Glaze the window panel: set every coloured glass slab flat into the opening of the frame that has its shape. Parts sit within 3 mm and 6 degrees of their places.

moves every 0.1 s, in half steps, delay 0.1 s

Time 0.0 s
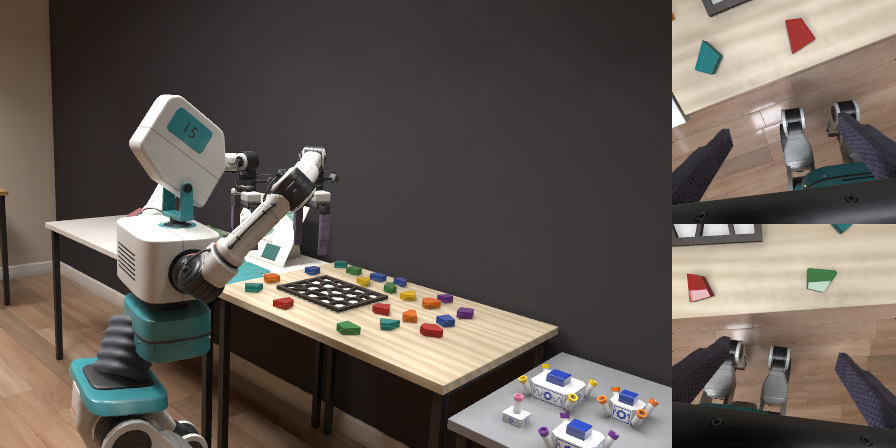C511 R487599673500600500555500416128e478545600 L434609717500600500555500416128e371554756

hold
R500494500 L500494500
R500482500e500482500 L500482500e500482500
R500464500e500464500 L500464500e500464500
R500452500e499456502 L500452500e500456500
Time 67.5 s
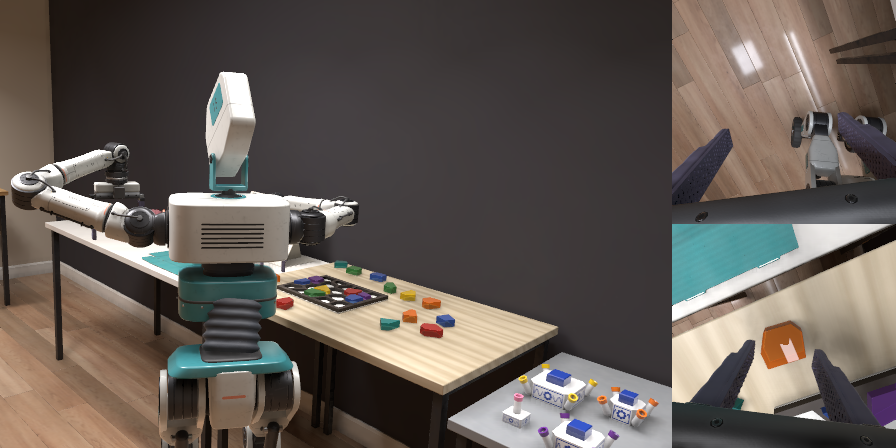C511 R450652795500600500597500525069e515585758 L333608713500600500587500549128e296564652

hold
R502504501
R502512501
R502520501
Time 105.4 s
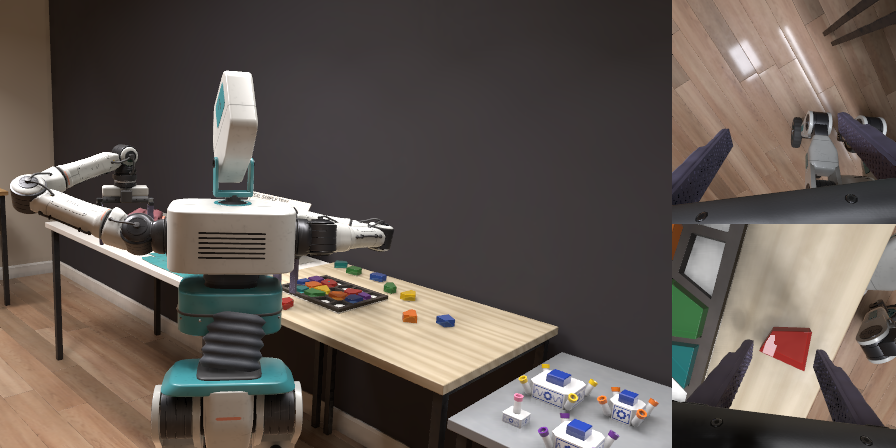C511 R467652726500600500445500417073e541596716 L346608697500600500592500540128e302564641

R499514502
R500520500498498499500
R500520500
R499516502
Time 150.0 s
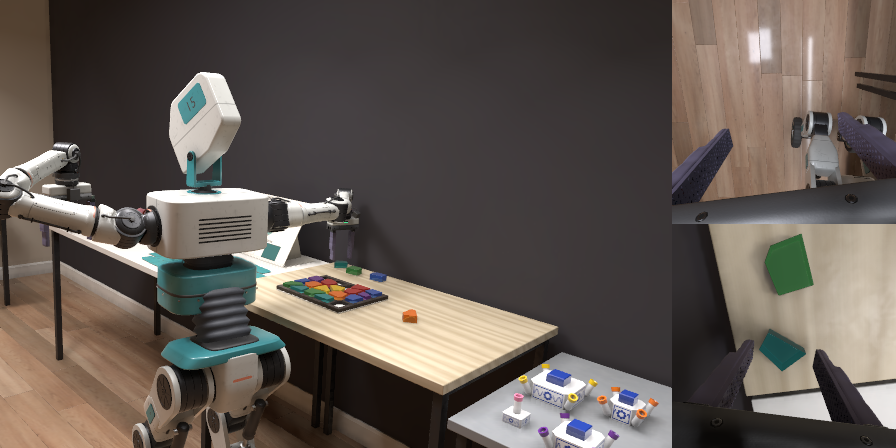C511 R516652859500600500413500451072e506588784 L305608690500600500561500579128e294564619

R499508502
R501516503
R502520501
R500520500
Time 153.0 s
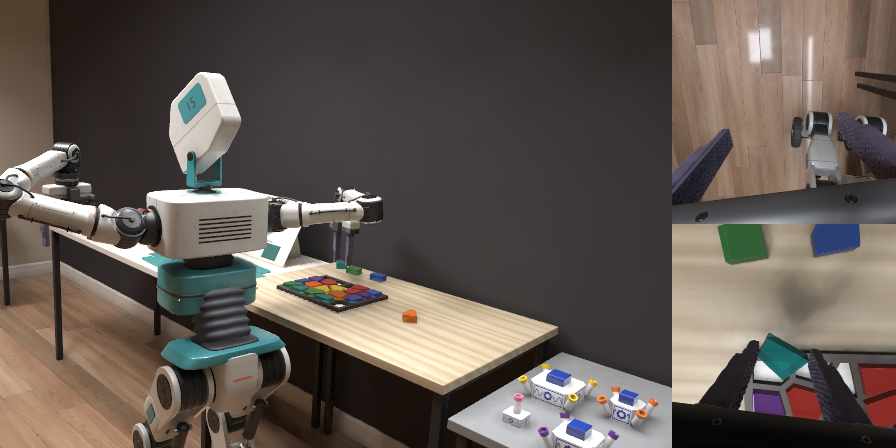C511 R516643802500600501568501426060e534577728 L305608690500600500561500579128e294564619

R498518445498450499500
R501522472498476499500
R500530489497490501500
R501534498
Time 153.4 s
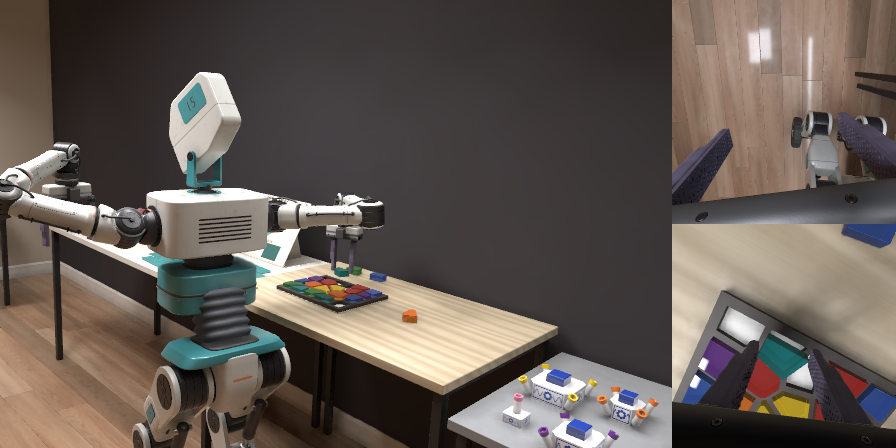C511 R516647789500600500591500459060e534578716 L305608690500600500561500579128e294564619

R502522501
R500506500
hold
hold
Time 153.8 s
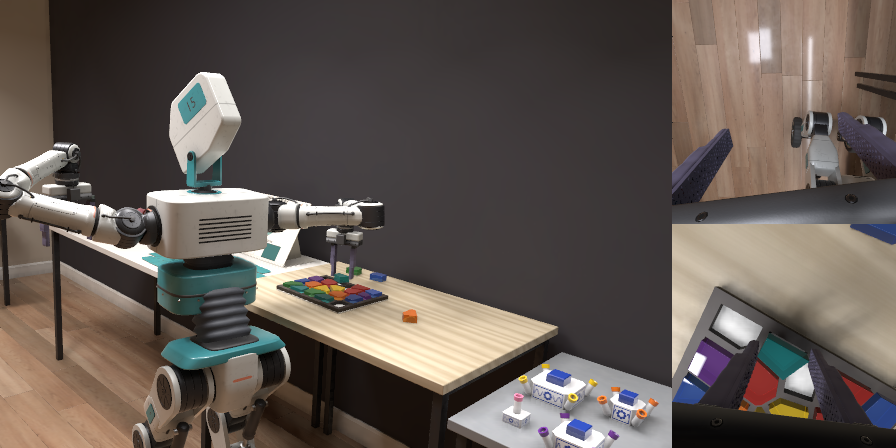C511 R516652789500600500592500460060e534579716 L305608690500600500561500579128e294564619

R500500500
R500502500
R501506498501502498500
R501508498
R500508500
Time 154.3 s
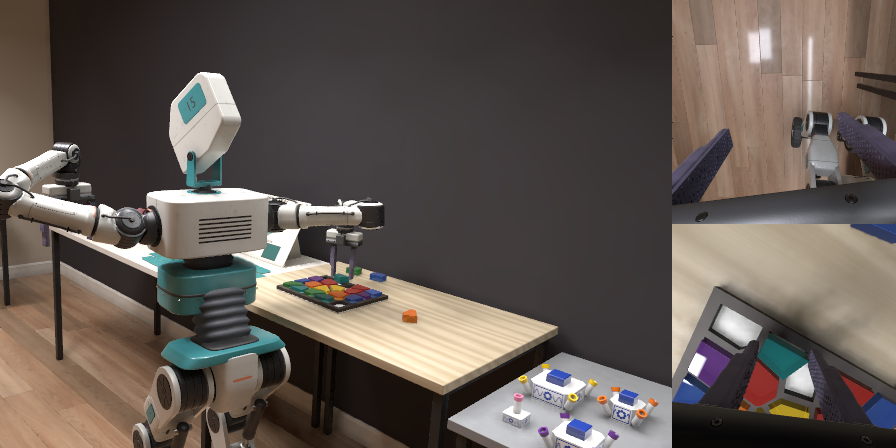C511 R516653788500600500591500460060e534579716 L305608690500600500561500579128e294564619

R502508501
R502508501
R500508500
R500510500
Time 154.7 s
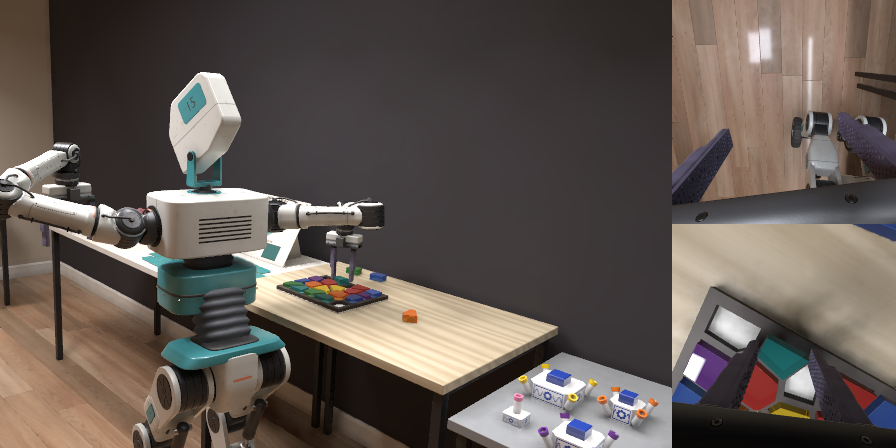C511 R516655788500600500591500459060e534579716 L305608690500600500561500579128e294564619

R500510500
R500508500
hold
hold
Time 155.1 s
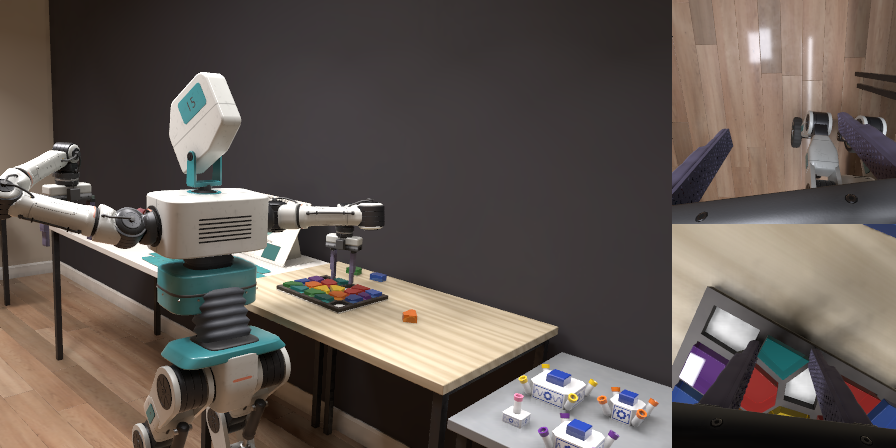C511 R516656788500600500591500459060e534579716 L305608690500600500561500579128e294564619

hold
R500502500500500500510
R500502500500500500503
R500492500
R498470499e500502496
R500460500500504500500
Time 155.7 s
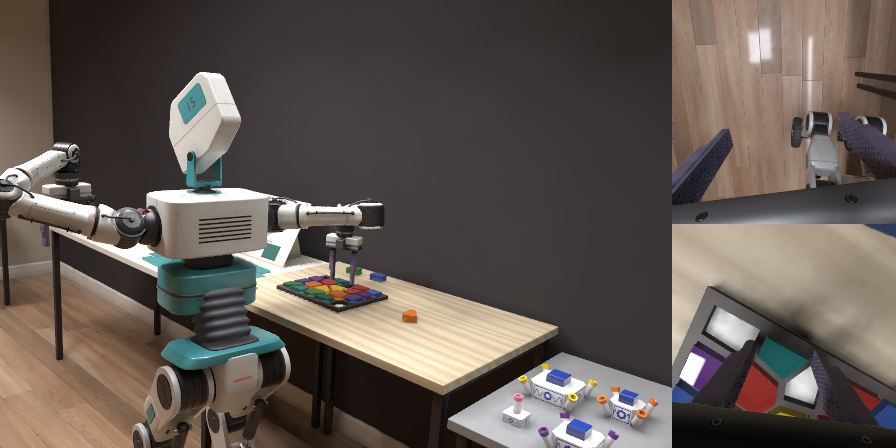C511 R516656788500600500591500459070e534579716 L305608690500600500561500579128e294564619

R505466504500510500500
R515478510500528500500
R526484521500556500500
R537488530500580500500e502494522
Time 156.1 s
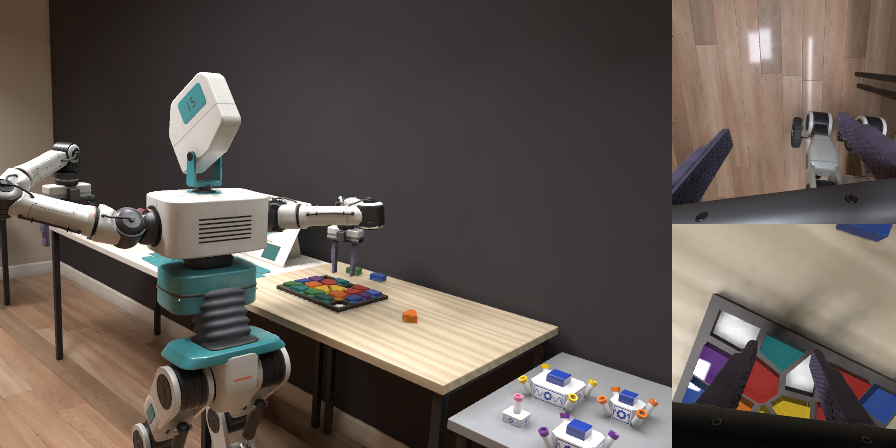C511 R518648790500600500584500445063e534577717 L305608690500600500561500579128e294564619

R544494535500596500500e502498527
R548498537500604500500e502498533
R550498537500606500500e501494530
R550500537500606500500e500496532
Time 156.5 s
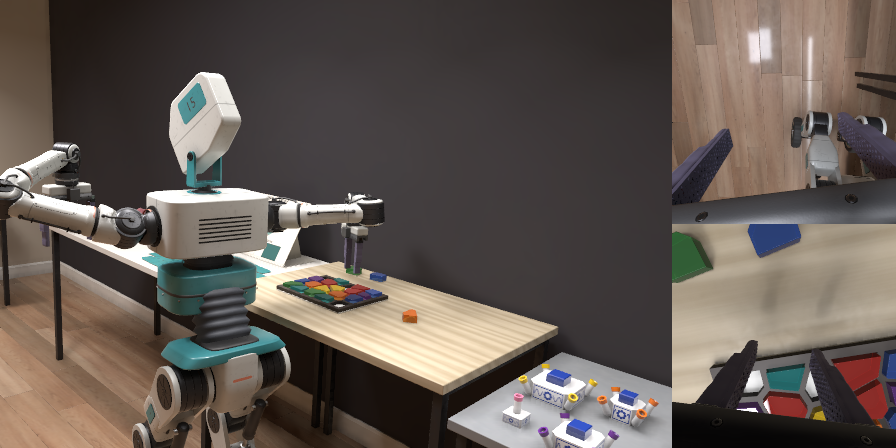C511 R528647798500600500526500403063e534577724 L305607690500600500561500579128e294564619

R550500537501606498500e499498534
R550500537501606498500e498498536
R550500537501606498500e497496540
R550500537501606498500e496500537
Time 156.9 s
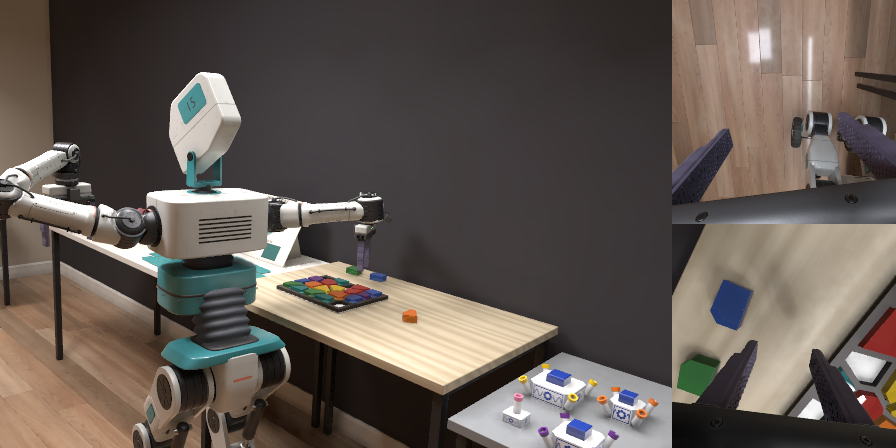C511 R537647805500600499457499410063e534577730 L305608690500600500561500579128e294564619

R549502539503606499500e495504539
R546506536503600499500
R541512532501588498500
R531518524501566498500
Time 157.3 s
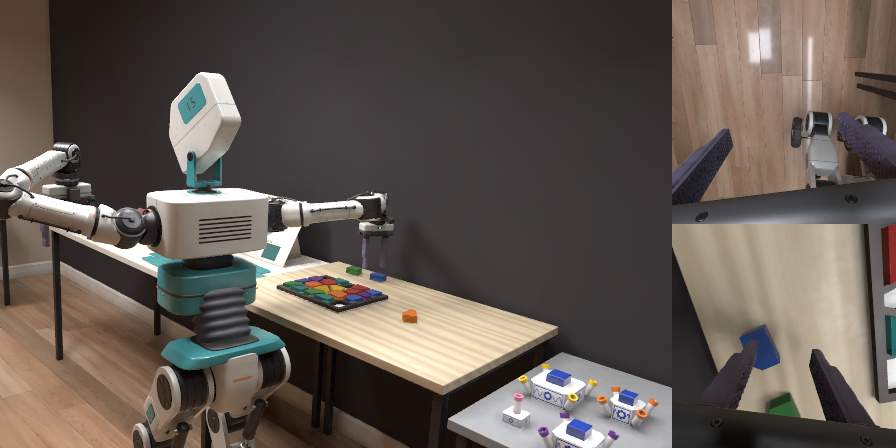C511 R549648814499600500403499475063e532577742 L305608690500600500561500579128e294564619

R518524514501538498500
R507520505501516498500
R501510503
R500502500500500500500
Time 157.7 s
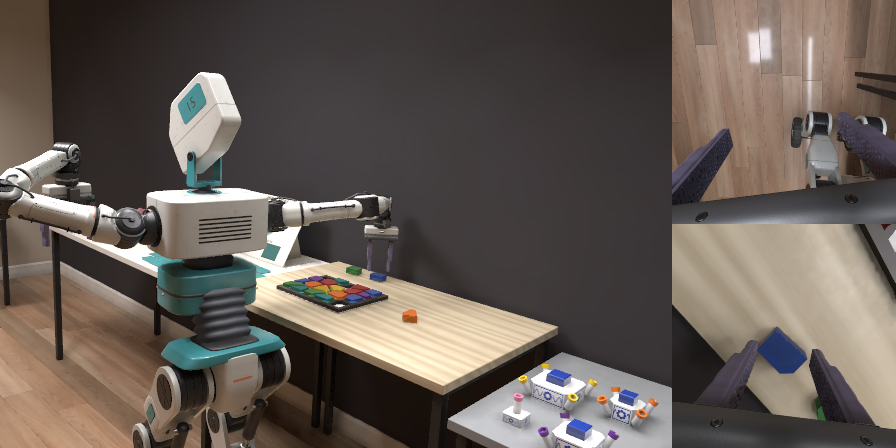C511 R552652817500600500400500500063e531577745 L305608690500600500561500579128e294564619

R500500500500500500500
R500500500
R501500498500500500514
R503504499
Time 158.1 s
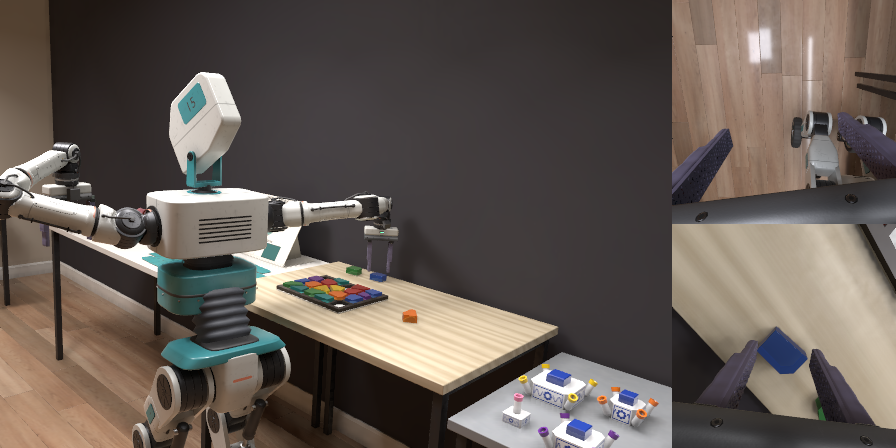C511 R552652817500600500400500501063e531577745 L305608690500600500561500579128e294564619

R502506501
R499508502
R500508500
R500510500
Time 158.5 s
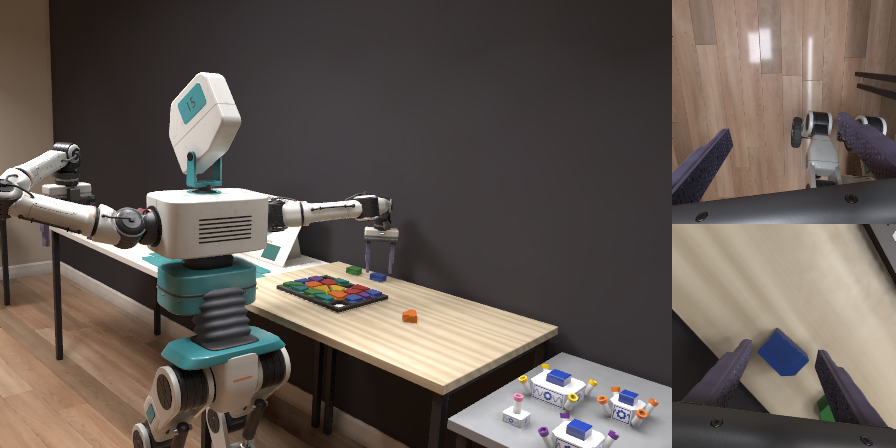C511 R552654817500600500400500501077e531578745 L305608690500600500561500579128e294564619

R500512500
R500516500
R500514500
R500512500
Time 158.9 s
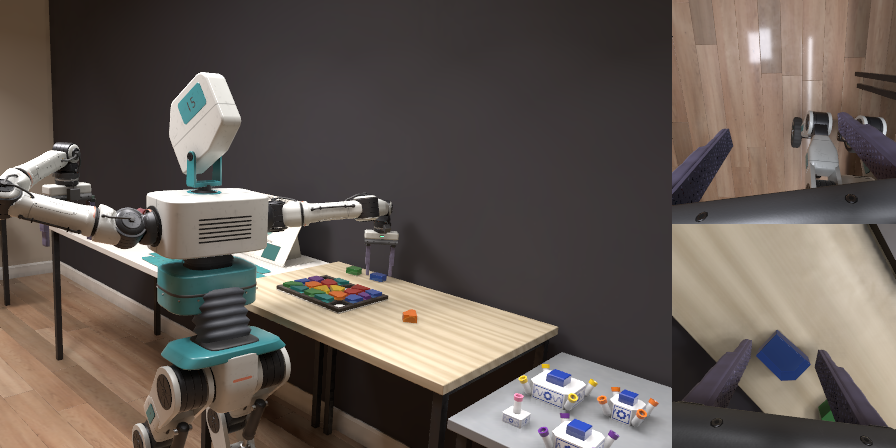C511 R553656817500600500400500501077e531578745 L305608690500600500561500579128e294564619

hold
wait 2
R500500500500500500482
hold
hold
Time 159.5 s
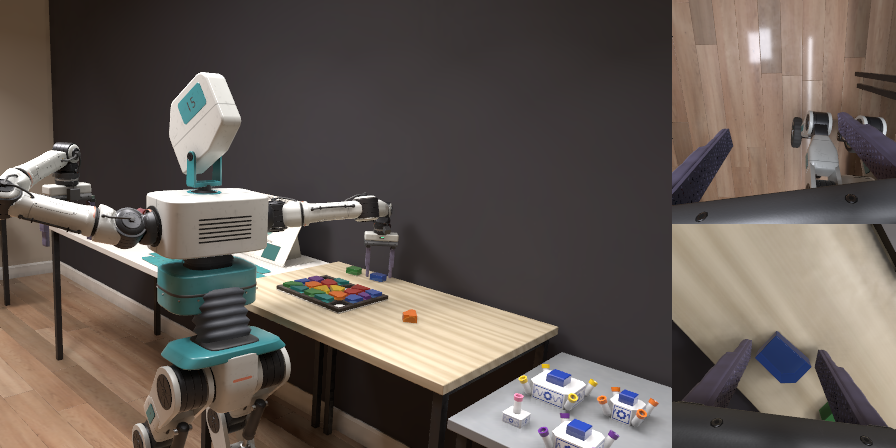C511 R553658817500600500400500501077e531578745 L305608690500600500561500579128e294564619

hold
hold
hold
R500490500500500500492e501502498
R498470499e502498496
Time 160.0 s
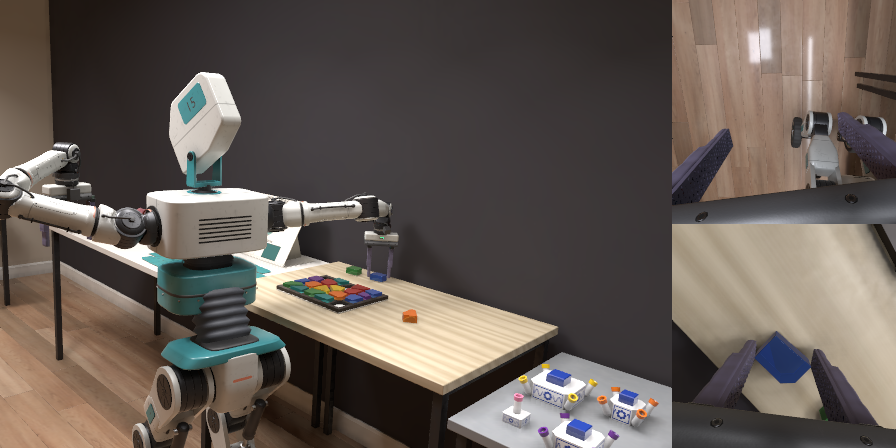C511 R553657816500600500400500501067e531579745 L305608690500600500561500579128e294564619

R496454498500498500500e501494492
R494448498500492500500
R484454496500472500500
R470462490500448500500
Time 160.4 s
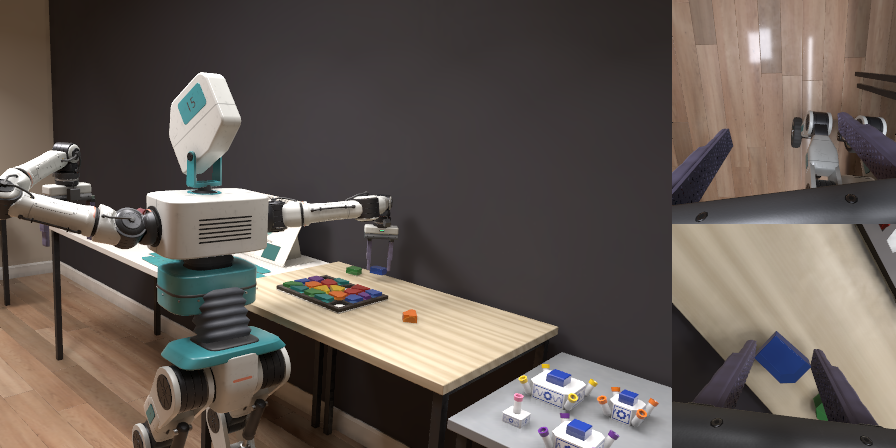C511 R552649816500600500400500498067e532577744 L305608690500600500561500579128e294564619

R456474486500426500500
R447486483500410500500e506502474
R442494483500402500500e506506474
R442498483499400502500e504502480
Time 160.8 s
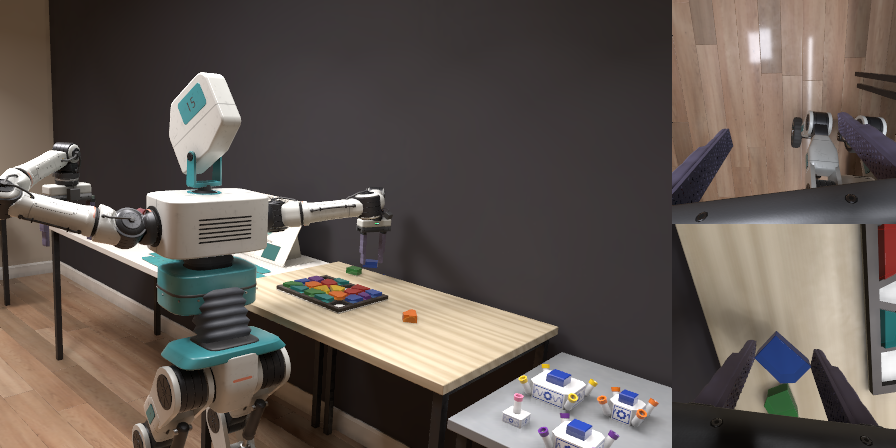C511 R543643814501600500415501448067e532576739 L305608690500600500561500579128e294564619

R441500480497400501500e503504482
R440500482497400501500e502504484
R440500482500400500500e502504484
R442500483499400502500e502502486
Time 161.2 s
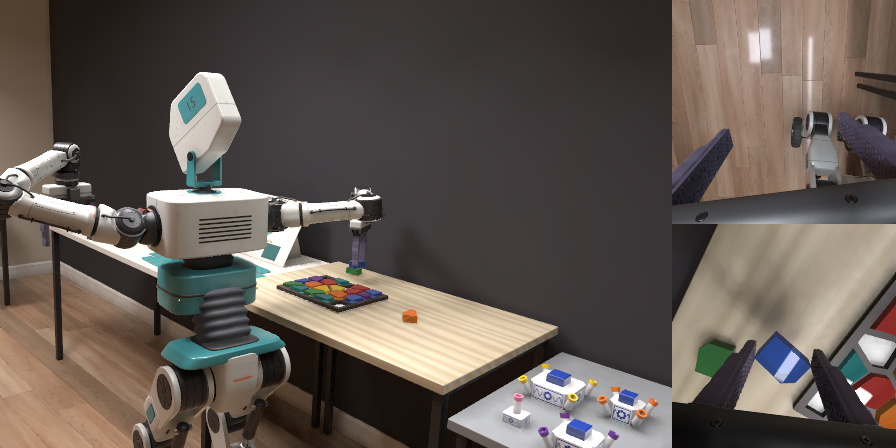C511 R530643810501600500474500403067e533576734 L305608690500600500561500579128e294564619

R442498483499400502500e502506490
R443498481497400501500e502508496
R441500480498400499500e502506496
R440502482500400500500e501504498
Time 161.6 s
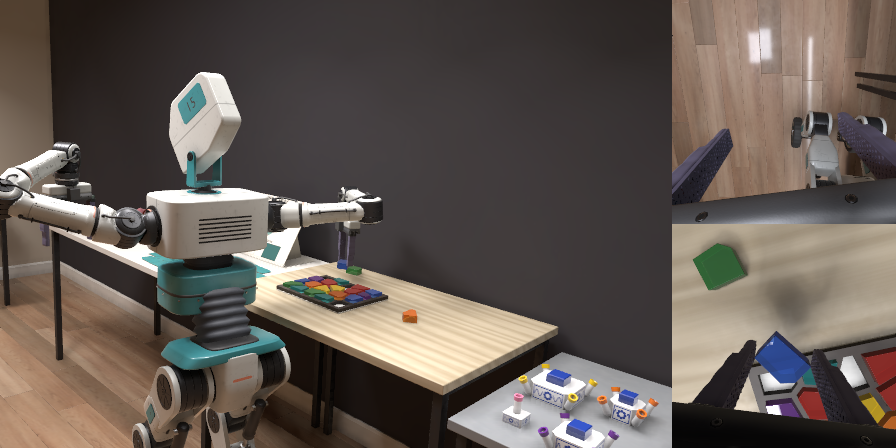C511 R517643806500600500548500412067e534577732 L305607690500600500561500579128e294564619

R445504482499408502500e501504498
R452508485499418502500e499504502
R463514489500438500500e500508506
R479518494500464500500e500508506
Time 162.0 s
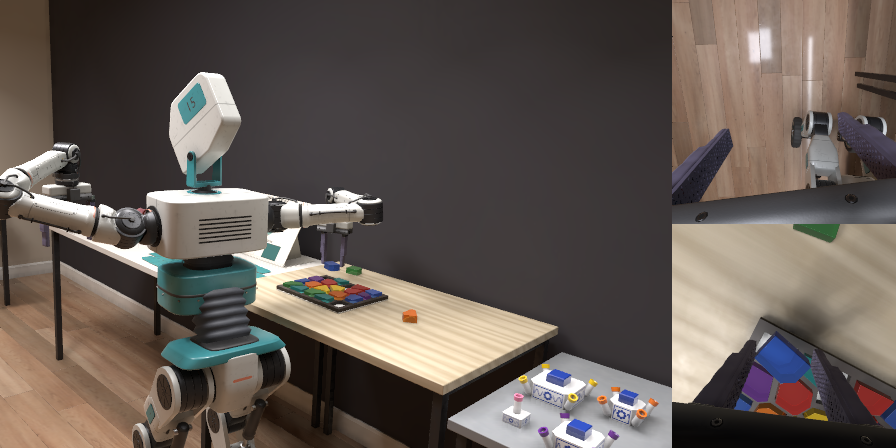C511 R506644802500600500593500463067e534578732 L305608690500600500561500579128e294564619

R490524498499484502500e500498500
R498534499e500498500
R502528501e500502500
R502514501e501500498
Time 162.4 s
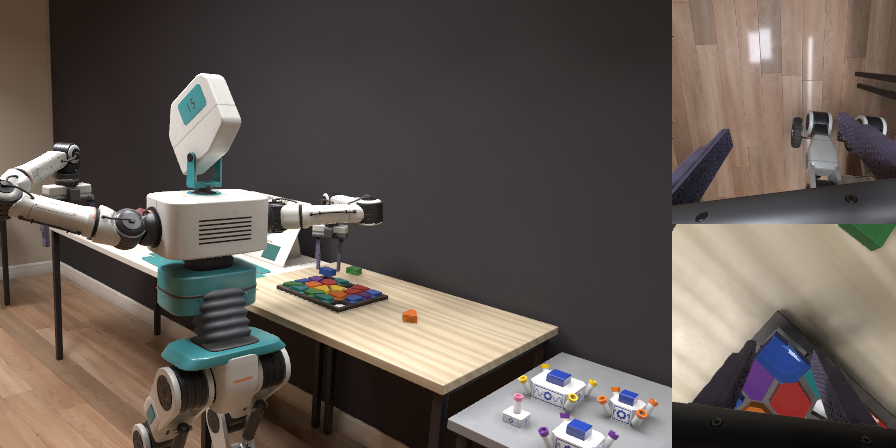C511 R503650801500600500598500480067e534579733 L305608690500600500561500579128e294564619

Re501500498
hold
hold
R500500500
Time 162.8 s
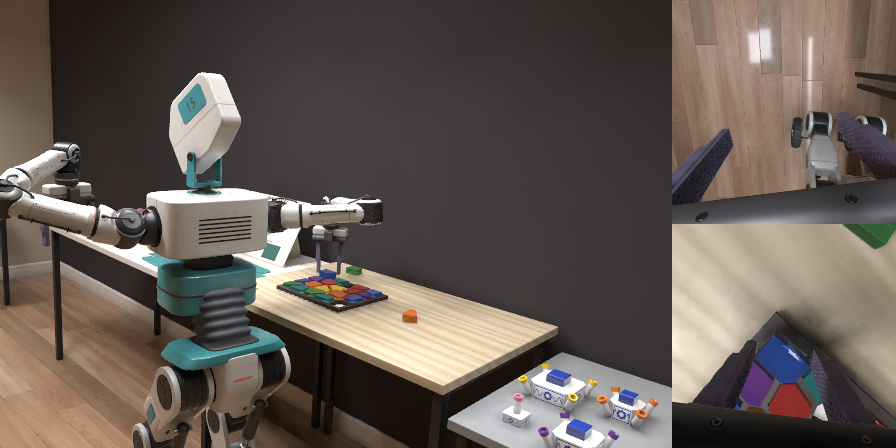C511 R503652801500600500598500480067e534579732 L305608690500600500561500579128e294564619

R500504500
R501506498499498497500
R501508498
R500508500500500500500
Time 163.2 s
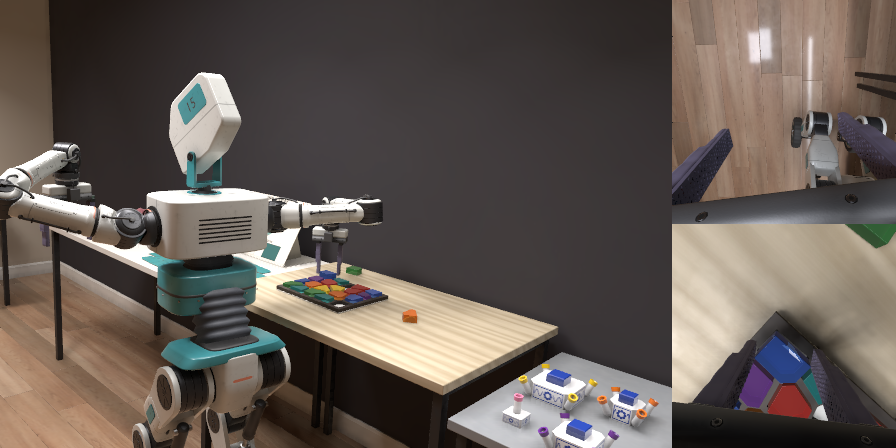C511 R503653801501600500598499481067e534579733 L305608690500600500561500579128e294564619

R500508500
R500508500
R500508500
R500508500
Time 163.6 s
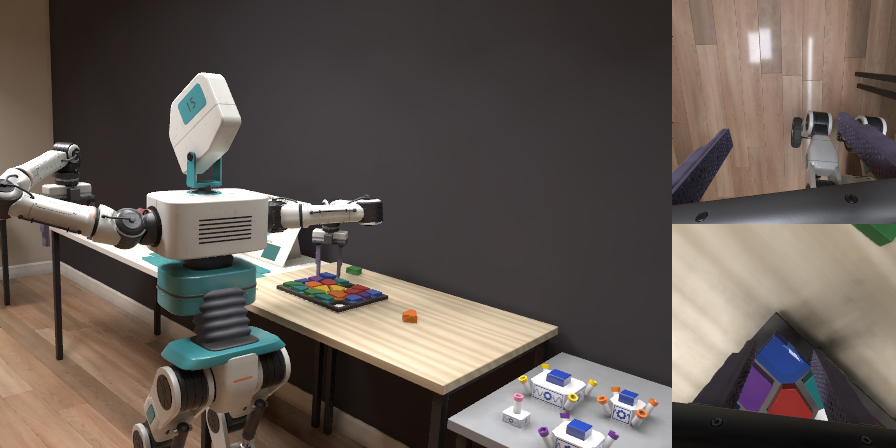C511 R503655801500600500598499480067e534579733 L305608690500600500561500579128e294564619

R500508500
R500506500
hold
hold
R500502500500500500513
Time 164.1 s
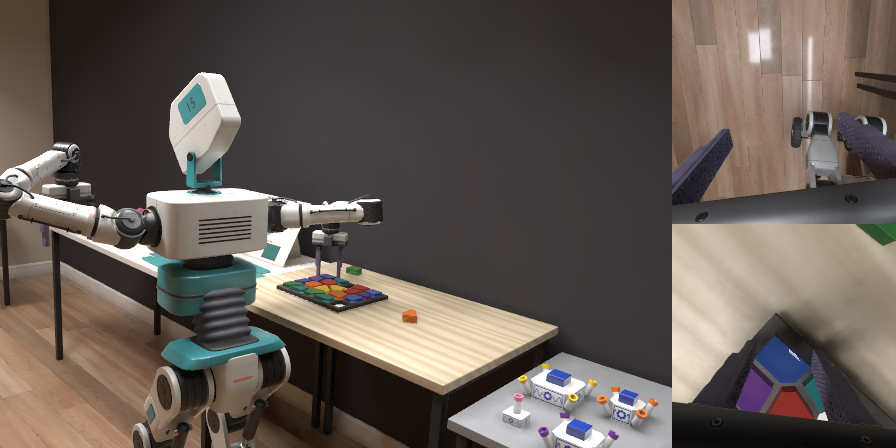C511 R503656801500600500598500481067e534579733 L305608690500600500561500579128e294564619

hold
hold
hold
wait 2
R500488500
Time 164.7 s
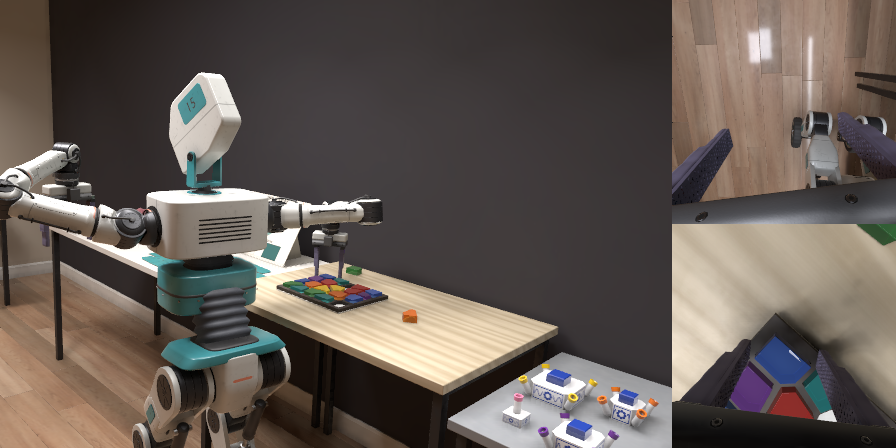C511 R503657801500600500598500480080e534579733 L305608690500600500561500579128e294564619

R500468500
R501460503500502500500e502504496
R505468509500508500500
R516478524500522500500
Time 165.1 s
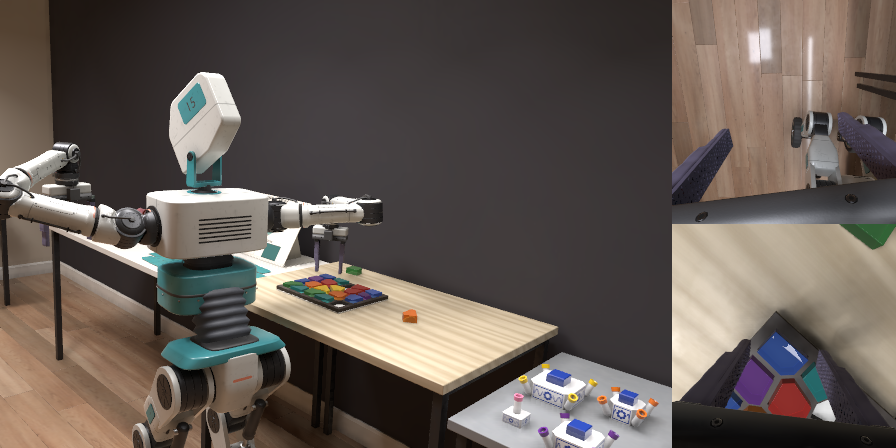C511 R503650801500600500598500479080e534579733 L305608690500600500561500579128e294564619

R531484547500540500500
R546488568500558500500
R556494581500570500500
R560498587500576500500e484508565
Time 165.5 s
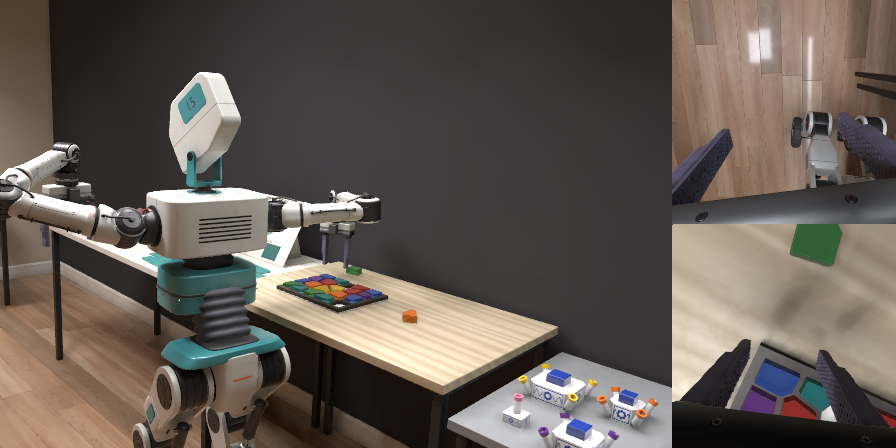C511 R512647815500600500581500441080e532579743 L305608690500600500561500579128e294564619

R561502589501578498500e479514573
R558506586501574498500e475512567
R552512575503566499500e474510563
R540518555503550497500
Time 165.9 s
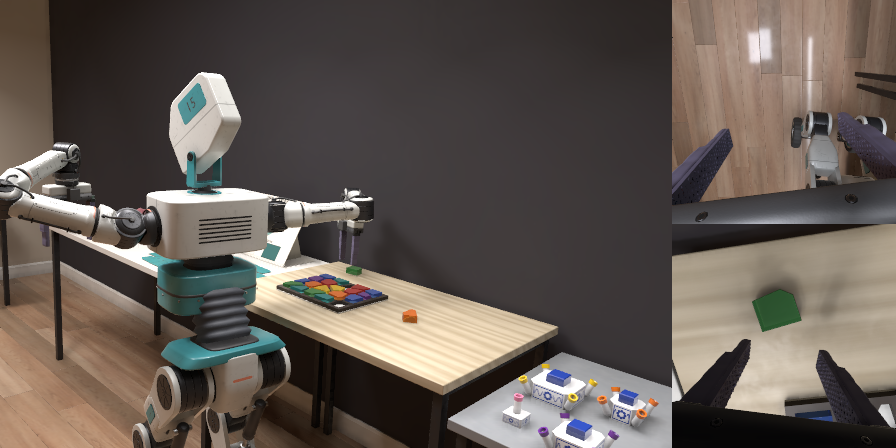C511 R524648833499600499538499408080e527581758 L305608690500600500561500579128e294564619

R525524534503528497500
R511522515501512498500
R504510506501504498500
R501502503
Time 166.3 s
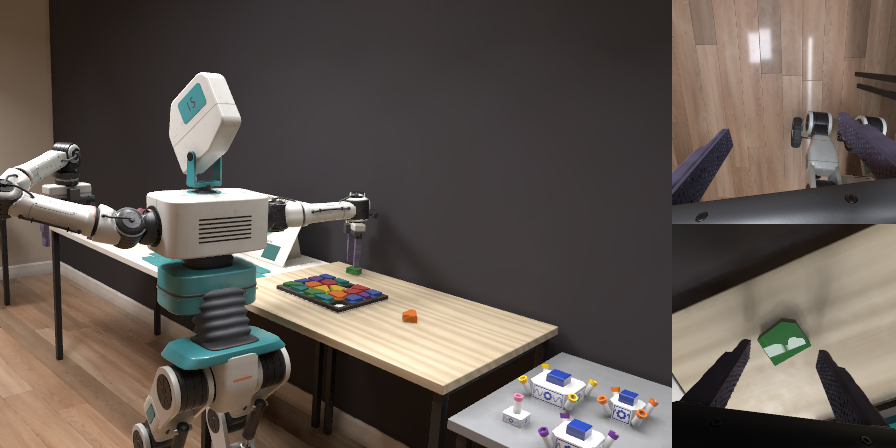C511 R528652838500600500525500403080e524582763 L305608690500600500561500579128e294564619

hold
hold
R500508500
R501516498
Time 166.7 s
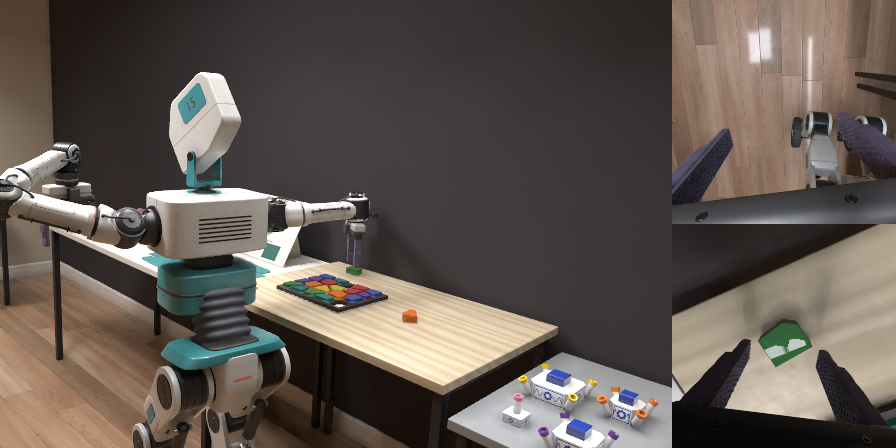C511 R528652838500600500525500403080e524582763 L305608690500600500561500579128e294564619

R500520500
R502520501
R500518500
R500512500
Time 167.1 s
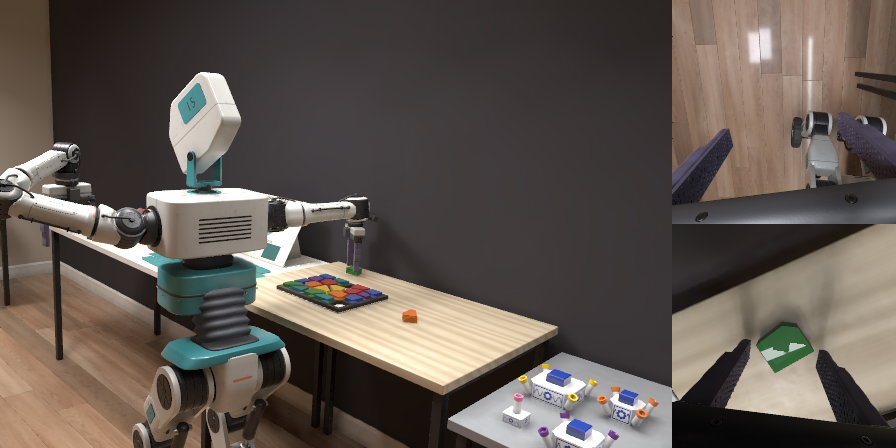C511 R528657838500600500525500403080e524582763 L305608690500600500561500579128e294564619

R500506500
hold
hold
hold
R500500500502500501482
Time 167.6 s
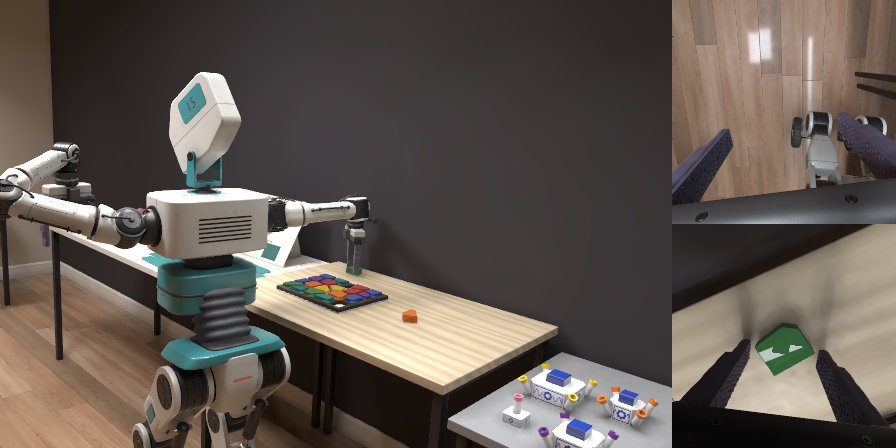C511 R528658838500600500525500403080e524582763 L305608690500600500561500579128e294564619

hold
hold
hold
hold
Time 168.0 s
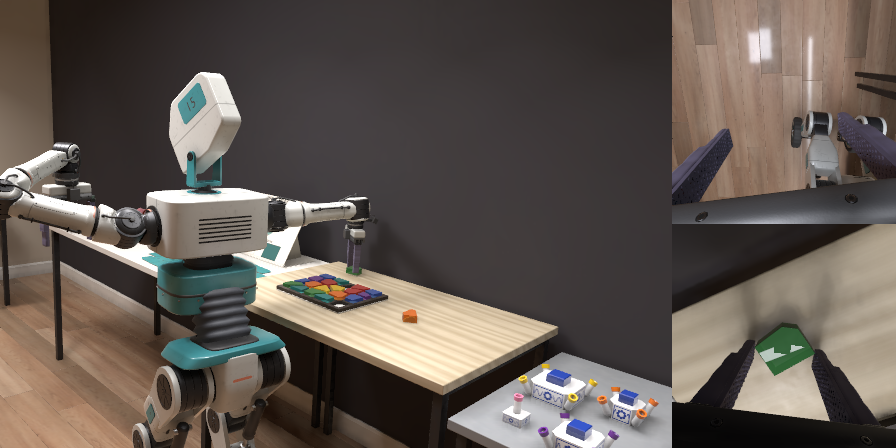C511 R528658838500600501525501403069e524582762 L305608690500600500561500579128e294564619

hold
R500488500498500499492
R500468500
R496446498500498500500
R490424494500494500500
